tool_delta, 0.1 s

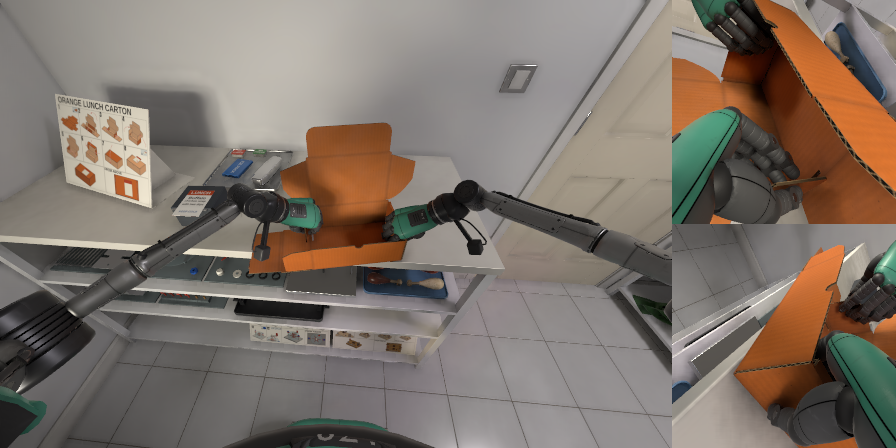R 167 497 439, -7 92 38, -98 0 -19, 5, tips 15 40 124, 21 60 125, 4 59 124, -12 58 122, -27 61 109. L -77 474 457, -5 88 47, -99 1 -13, 4, tips 15 -34 124, 21 -54 126, 4 -53 126, -13 -56 121, -28 -55 110. Base. Head 3 43. Camera 1426, 0 70 71, 100 0 0

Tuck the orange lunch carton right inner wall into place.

R500500500500500500495t500512496i499493497m500495498r500497499l500500501 L500500500500500500496t501489496i500505498m500503498r500506500l501502500 B500500500
